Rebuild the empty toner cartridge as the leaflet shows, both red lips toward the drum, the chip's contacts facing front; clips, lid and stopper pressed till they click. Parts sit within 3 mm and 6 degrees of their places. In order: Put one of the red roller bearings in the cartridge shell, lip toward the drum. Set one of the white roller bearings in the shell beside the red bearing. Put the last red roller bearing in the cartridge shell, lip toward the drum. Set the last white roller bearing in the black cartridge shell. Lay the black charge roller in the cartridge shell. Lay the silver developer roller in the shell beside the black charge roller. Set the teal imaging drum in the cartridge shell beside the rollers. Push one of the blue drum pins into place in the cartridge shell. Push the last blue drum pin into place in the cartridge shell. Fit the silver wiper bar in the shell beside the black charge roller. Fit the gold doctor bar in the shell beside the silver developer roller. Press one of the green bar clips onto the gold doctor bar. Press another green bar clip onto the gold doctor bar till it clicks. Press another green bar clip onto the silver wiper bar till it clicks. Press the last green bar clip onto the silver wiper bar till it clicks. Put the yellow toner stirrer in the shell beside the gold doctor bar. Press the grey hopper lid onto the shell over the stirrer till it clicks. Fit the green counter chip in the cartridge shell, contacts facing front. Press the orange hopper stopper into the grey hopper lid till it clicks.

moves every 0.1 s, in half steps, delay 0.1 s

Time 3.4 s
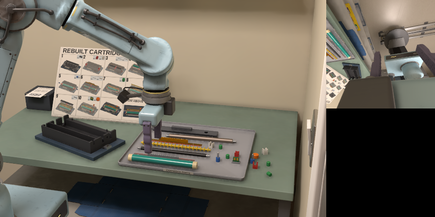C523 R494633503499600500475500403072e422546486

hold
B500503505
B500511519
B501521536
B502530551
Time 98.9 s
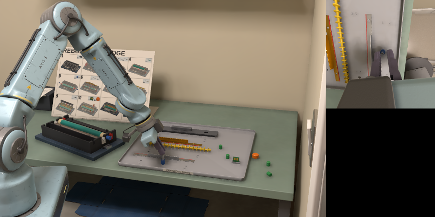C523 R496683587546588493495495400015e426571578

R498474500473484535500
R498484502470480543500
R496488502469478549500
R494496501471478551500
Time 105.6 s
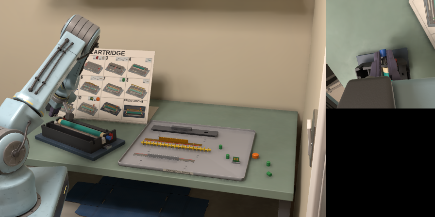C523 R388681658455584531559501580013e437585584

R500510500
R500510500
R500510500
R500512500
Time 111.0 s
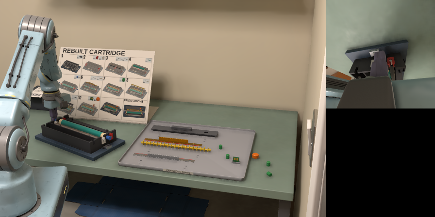C523 R390688658500600499559501581000e401585596

hold
hold
R498488502
R494474505
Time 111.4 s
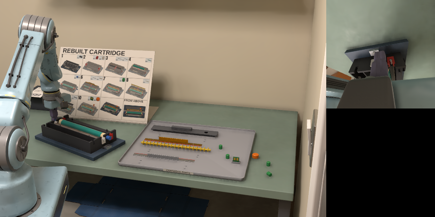C523 R390688658500600498559501581000e401585596

R498454502500504500500
R508444495500510500513
R532452479500528500500e503458470
R555472463500550500500
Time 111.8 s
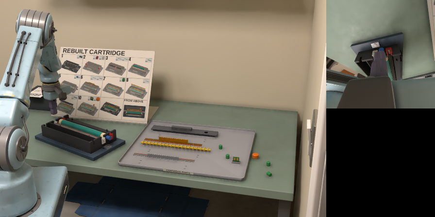C523 R393677656500600499568501574004e401578591

R566488455500560500500
R572496453500564500500
R574502453500566500500
R574502453500566500500
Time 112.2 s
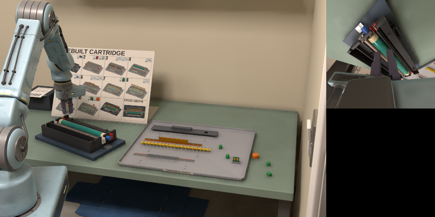C523 R406676648500600499592501540013e404572586

R572504453500564500500
R572504453500566500500
R572504453500564500500
R572504453500564500500
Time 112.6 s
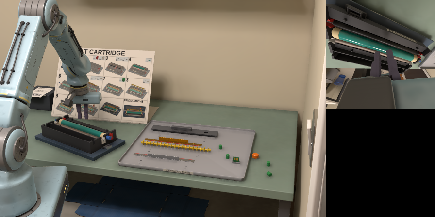C523 R425677636499600499599500483013e410567580

R570506453500564500500
R574506453500566500500
R574504453500566500500
R572504453500564500500e513498493
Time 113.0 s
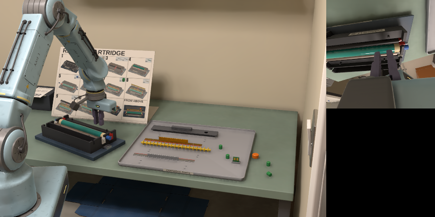C523 R441678625499600500578500438013e415566576

R572504453500564500500
R570504453498564500500
R572506453498566500500
R572506453500564500500
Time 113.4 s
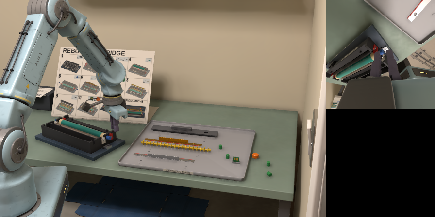C523 R457679615499600499538500407013e419566575

R572506453500564500500
R572506453500564500500
R562508460500556498500
R555510465500548500500
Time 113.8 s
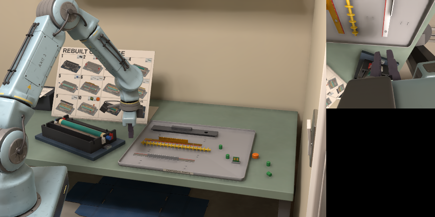C523 R472680605500600500491500400013e425568575

R538510476500534500500
R525512484500522500500
R511508493500510500500
hold
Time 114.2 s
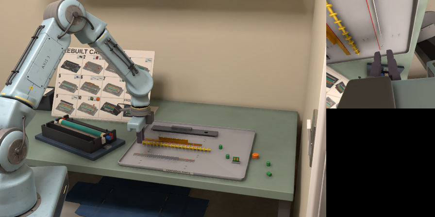C523 R478683601499600500473500404013e429570575

hold
hold
R514508497
R531514491
R549522485
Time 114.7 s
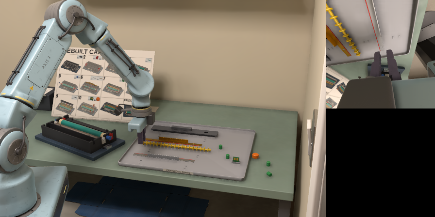C523 R480684601499600500473500404013e432572576

R558524480
R561526482498500500500
R553526485
R533528489
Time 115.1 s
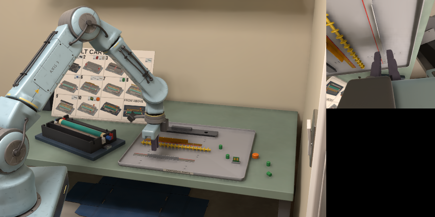C523 R493689597499600499473499404013e442579576

R513526493
R504522496
R500516496
R500510496
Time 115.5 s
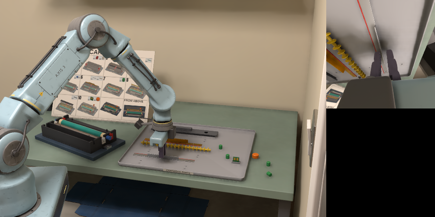C523 R496694595499600499473499404013e444582576

hold
hold
R500500500500500498487
hold
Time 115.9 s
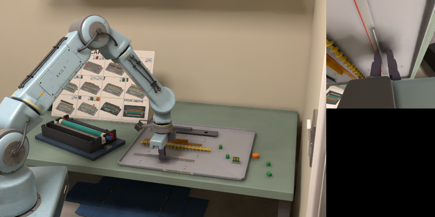C523 R496695595500600499473499404013e445582576

R498500500500500500500
hold
hold
R500500500
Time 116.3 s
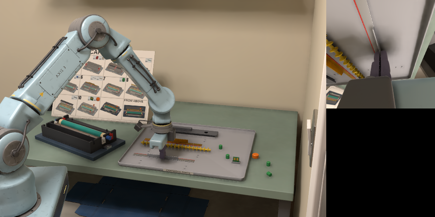C523 R495695595500600499473499404001e445582576

hold
hold
R500480500
R498456500500498500500
R487438507500486500500
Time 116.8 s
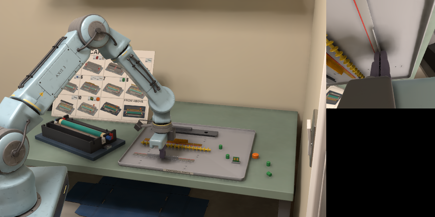C523 R495692595500600499473499404001e443579575

R474434519500470500500
R459444530500454502500
R449460537500442502500
R446476539500436500500
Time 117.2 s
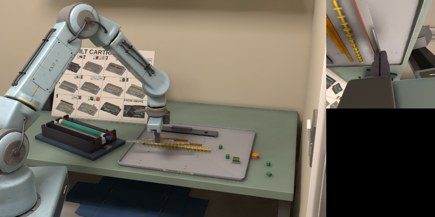C523 R488679600499600499500499400001e436571571

R446482539500436500500
R446486539500436500500e476486500
R446490539500436502500e476488502
R444492542500436502500
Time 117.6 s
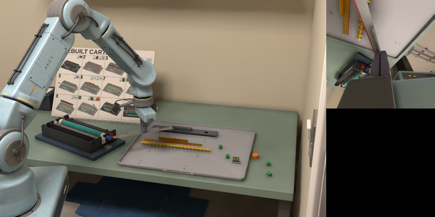C523 R477676608499600499547499412001e430567571

R446494539502436500500
R446494539502438500500
R444492540500438500500
R446492539500436500500
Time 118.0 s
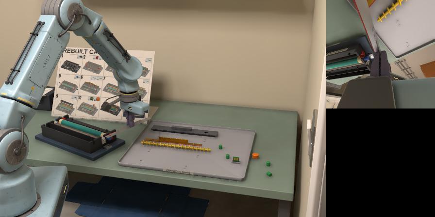C523 R466674616499600500580500440001e428566571

R446494539500436500500
R446494539500436502500
R446494539502436502500
R448494539502438500500
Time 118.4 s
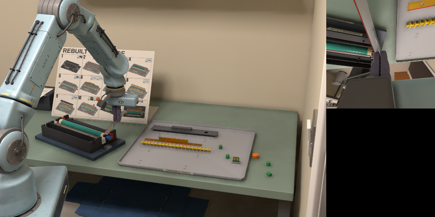C523 R453673625499600499599501485001e426566572

R446494539500438500500
R444494540500438500500
R448496539502438500500
R446502539502436500500
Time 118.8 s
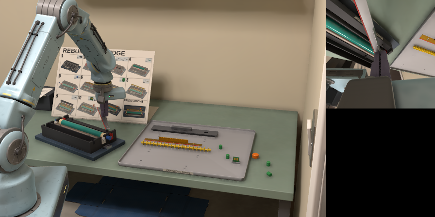C523 R440671635499600499592501539001e423567575

R447508537500440500500
R453518533500446500500
R460526528500454500500
R478532518500472502500
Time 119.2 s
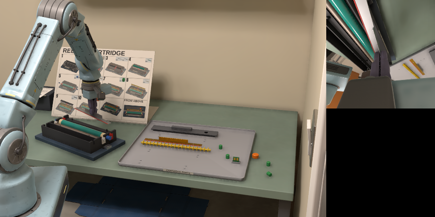C523 R429674642499600499566501575001e423572580

R491532507502490502500
R498520502502498500500
hold
R500500500
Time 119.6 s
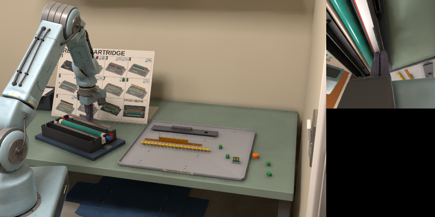C523 R427680644499600500559501581001e423574582

hold
hold
R500502500
R500504500
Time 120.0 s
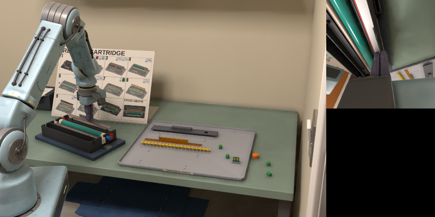C523 R427680644499600500559501580001e423574582

R500508500
R500510498
R500510500
R500508500
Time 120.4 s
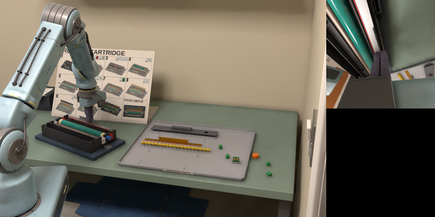C523 R427682644499600500559501580001e423575583

R500508500
R500510500
R500512500
R500510500
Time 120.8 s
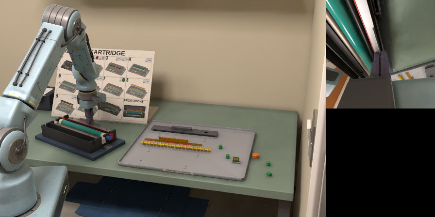C523 R427684644499600500559501580001e424576584

hold
hold
hold
R500502500498500500510
hold
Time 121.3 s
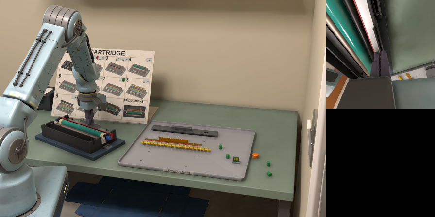C523 R427685644499600500559501580001e424577584

R500500500500500498503
hold
hold
hold
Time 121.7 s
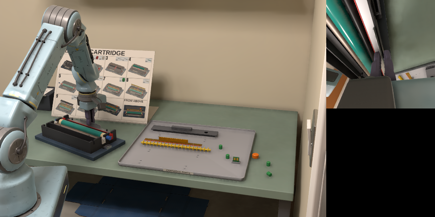C523 R427685644499600499560501580006e423577585

hold
hold
R500486498
R502468498
R516450494e498474476
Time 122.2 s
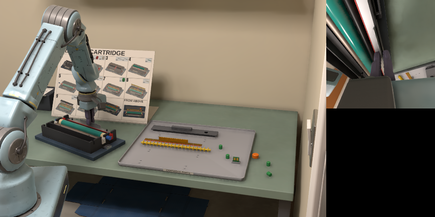C523 R427684644499600499559501580006e423576584

R535444491500498500506e507472469
R571458483500492502500e531484467
R602480476500488502500e551498471
R620496472500488500500e564510474
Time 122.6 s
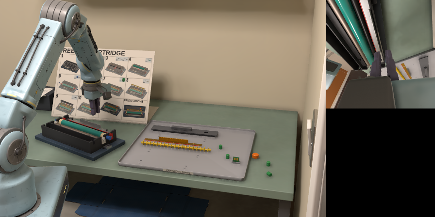C523 R438673641499600500556501583012e429571576

R620506470500488500500
R618512473500486500500
R620510472500486498500
R620510472500488500500
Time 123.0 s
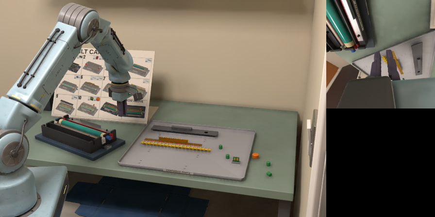C523 R465674635499600500547501588012e444576571

R620512472500488500500
R620512472500488500500
R616510473500486500500
R618512473500486500500
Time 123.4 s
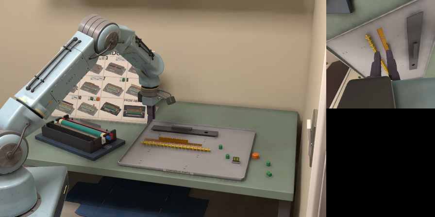C523 R491676629498600500539501592012e458586567

R616514473500488498500
R606514476500490498500
R588514479500490500500
R561514486500492500500
